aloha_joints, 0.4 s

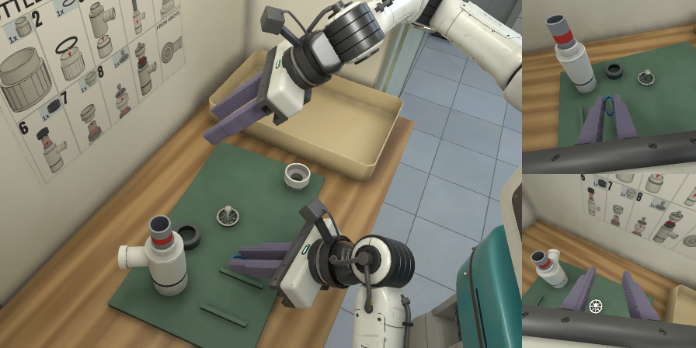R joints 94 56 -80 122 60 -80 -116, 552 -217 246, 69 3 -73, 4 -100 0, 50. L joints 40 7 -67 115 2 -93 -126, 473 -69 88, 71 -24 -67, -33 -95 0, 18. Torso joints 389. Base. Camera 423 278 711, 7 -65 -75, -98 -18 7
[0.704, 0.128, -1.170, 2.011, 0.043, -1.626, -2.196, 0.14, 1.632, 0.976, -1.392, 2.124, 1.041, -1.405, -2.019, 0.39, 0.389, 0.000, 0.000, 0.000]

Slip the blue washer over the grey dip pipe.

[0.870, -0.024, -1.018, 2.034, 0.134, -1.911, -2.242, 0.06, 1.631, 0.976, -1.393, 2.124, 1.039, -1.404, -2.019, 0.39, 0.389, 0.000, 0.000, 0.000]
